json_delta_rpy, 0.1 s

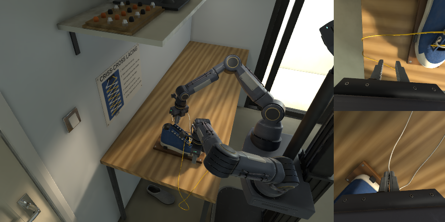R 583 -171 95, 11 4 -99, -65 -75 -10, 3. L 417 97 114, 4 10 -99, -7 -99 -10, 30. Base. Camera 363 818 1047, 21 -73 -65, -96 -28 0

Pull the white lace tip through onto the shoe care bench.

{"right": {"position": {"x": -8.1, "y": 3.4, "z": 5.5}, "rotation": {"roll": 0.6, "pitch": -0.9, "yaw": -3.7}, "grip": 0.03}, "left": {"position": {"x": 10.3, "y": 4.3, "z": 1.5}, "rotation": {"roll": -1.1, "pitch": 0.2, "yaw": -3.7}}}
